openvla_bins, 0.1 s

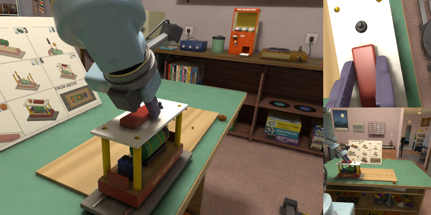R -17 4 386, 24 56 79, 89 19 -41, 27. Camera 295, 4 -93 -36

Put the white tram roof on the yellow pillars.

127 128 128 128 128 128 58
